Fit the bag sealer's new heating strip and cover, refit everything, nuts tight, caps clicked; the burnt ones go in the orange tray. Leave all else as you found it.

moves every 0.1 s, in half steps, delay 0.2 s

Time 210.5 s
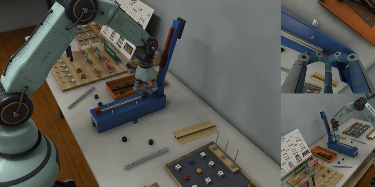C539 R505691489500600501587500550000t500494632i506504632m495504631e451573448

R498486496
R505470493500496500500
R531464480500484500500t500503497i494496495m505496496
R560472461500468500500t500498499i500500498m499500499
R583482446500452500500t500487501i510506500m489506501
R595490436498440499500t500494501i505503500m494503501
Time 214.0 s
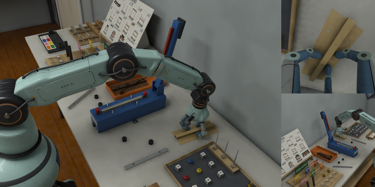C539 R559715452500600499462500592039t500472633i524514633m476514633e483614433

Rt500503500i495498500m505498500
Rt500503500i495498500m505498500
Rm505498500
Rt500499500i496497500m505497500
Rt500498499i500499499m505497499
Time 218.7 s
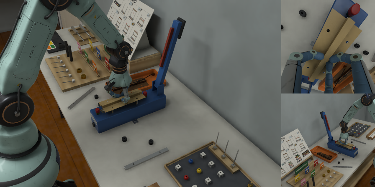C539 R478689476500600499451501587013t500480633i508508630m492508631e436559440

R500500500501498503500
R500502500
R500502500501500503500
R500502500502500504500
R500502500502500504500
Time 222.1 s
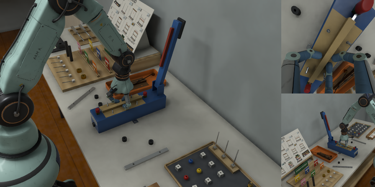C539 R478697475494600502450496587030t500473633i517512631m483512631e442563442

hold
hold
hold
R500482500
R496462502500504500500t500499500i501500500m499500500
R475448515498526499500
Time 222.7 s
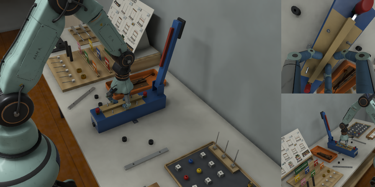C539 R478696475494600502450496587032t500476633i520512632m480512632e441562442

R451448529496552499500i502501500m498501500
R425464546494576498500t500499500
R408484556493596495500t500498500i502501500m498501500
R404496558493606495500
R408498556496608495500i502501500m498501500
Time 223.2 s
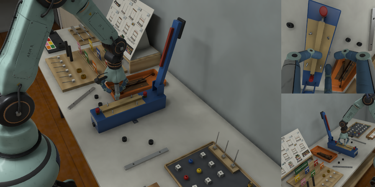C539 R466685483497600500493499600035t500475633i522513632m478513632e429556441

R409500554499610494500t500499500
R412502554499608494500
R412506554500608493500
R415514553503608492500
R422540546503610492500
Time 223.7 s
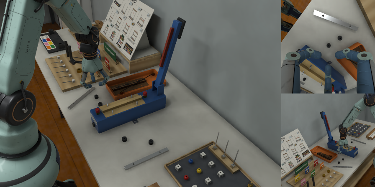C539 R442685498503600497580499560039t500473633i524514632m476514632e420556448

R435568538503608492500
R460590526506598492500
R482598512506584492500
R495578504506558495500
R500552500504534498500
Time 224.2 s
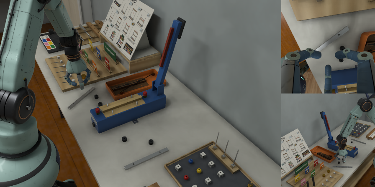C539 R425701508508600495595491470040t500473633i524514632m476514632e417566466

R501526498
R500508500501504498500
hold
R500500500
hold
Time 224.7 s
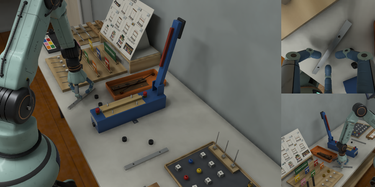C539 R425710509509599495586489450040t500473633i524514632m476514632e418571471

hold
hold
R501504498
R503508499
R503510499
R503510499
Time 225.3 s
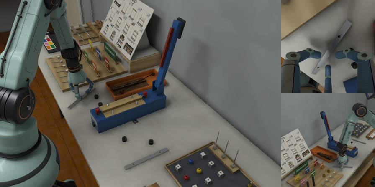C539 R425711508509599495586489450040t500473633i524514632m476514632e418571472

R501510498500502500500
R500510500
R500510500
R500510500
R500510500
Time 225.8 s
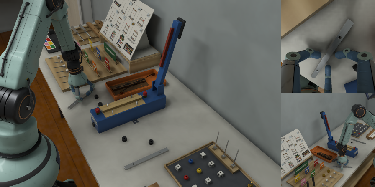C539 R426714508509599495585489449040t500473633i524514632m476514632e419573473

R500510500
R500510500
R500498500
hold
hold
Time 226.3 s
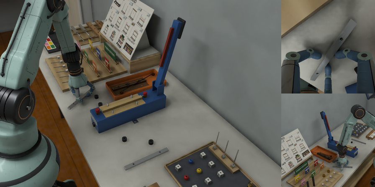C539 R426715508509599495586490449039t500473632i524514632m476514632e419574474

hold
R500500500
hold
Rt500505500i496498500m504498500
hold
Rt500505500i496498500m504498500
Rt500503500i496497500m504497500
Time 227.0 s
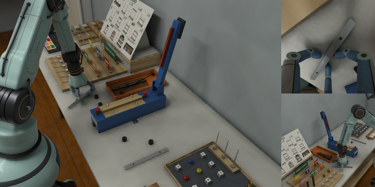C539 R426715508509599495586489449034t500476633i522513632m478513632e419574474

Rt500502500i496497500m504497500
Rt500502500i496497500m504497500
R500502500t500503500i496498500m504498500
Rt500504500i496498500m504498500
Rt500499500i496498500m504498500
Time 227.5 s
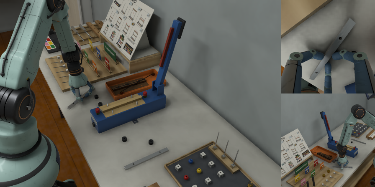C539 R426715508509599495586489449023t500480633i517509632m484509633e419574474

Ri496497500m504497500
Ri496497500m504497500
Ri496497500m504497500
Ri495497500m505497500
Ri495497499m505497499
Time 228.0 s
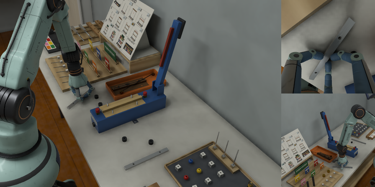C539 R426715508509599495586490449017t500478633i512507633m488507633e419574474

Ri495496499m505496499
Ri495496499m505496499
Ri495496499m505496499
Rt500504499i498498497m502497497
Rt500507498i495496495m505496495
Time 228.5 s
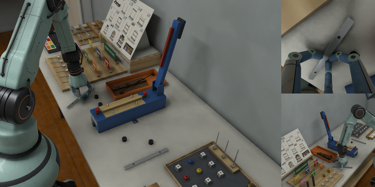C539 R426715508509599495586490449011t500478633i507505633m493505633e419574474

Rt500509496i493495492m507495492
Rm508494493
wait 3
R501488498
R501472498
R503454499
R504438498
R512420494499506502500
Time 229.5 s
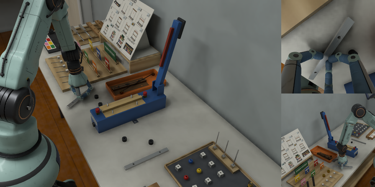C539 R426712508509599495586489449010t500478633i506506632m494506633e418570470

R525406485499512502500
R544408475500518500500
R562420463500522500500
R578442454497526501500
R587464451497526501500
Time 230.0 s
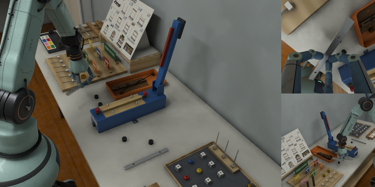C539 R433689504508599494580490441010t500478633i506506632m494506633e418557452

R594482448498528499500
R595494446498528499500
R598500446498526499500
R598504446499526497500
R590510450499522497500
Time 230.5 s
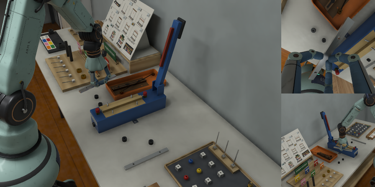C539 R457682490506599492563490423010t500478633i506506632m494506633e426555443

R575516457497516498500
R549524471497510498500
R522526489499504497500
R507518497
hold
